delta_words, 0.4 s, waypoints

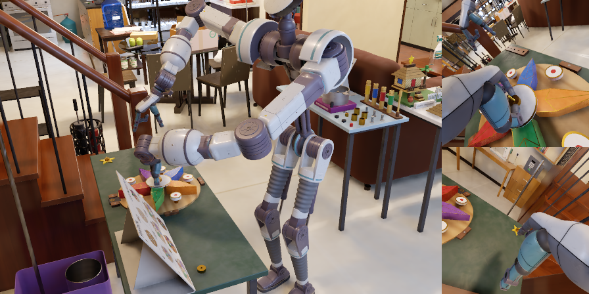R -398 855 2038, 0 100 0, -93 0 -36, 83, tips 22 -13 152, 22 126 154, 8 54 93. L -312 964 1677, 1 100 1, 14 1 -99, 12, tips 25 -35 133, 26 -78 135, 8 -56 79. Camera 1819, -1 43 90, 100 3 0

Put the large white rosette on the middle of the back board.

R left 26 down 11 near 5 cw 10 close 16t500513501i500491500m500500500 L right 0 open 1t500501500i500499500m500501501
